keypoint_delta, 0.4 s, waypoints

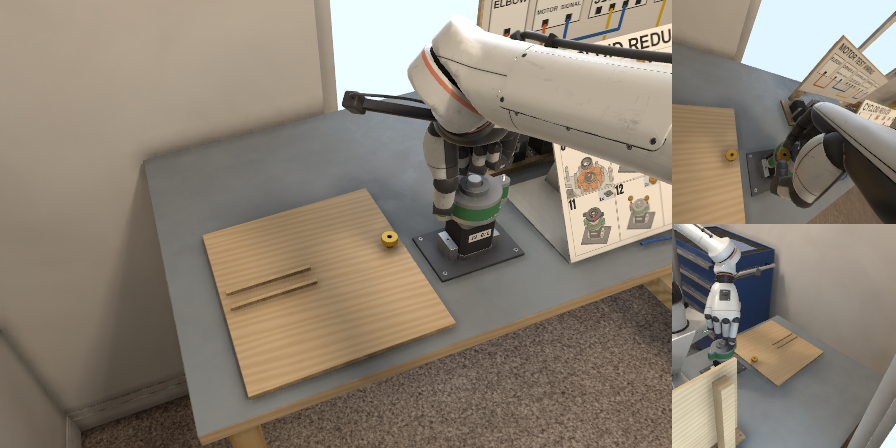R 122 513 612, -1 100 1, 33 -1 94, 9, tips 24 45 154, 25 87 156, 9 63 92, -14 60 82, -31 59 74. Camera 635, -5 67 74, 100 7 0

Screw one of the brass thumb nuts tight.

R498500500497500499509500503t500498500i500501500m500501499r500499500l500500499
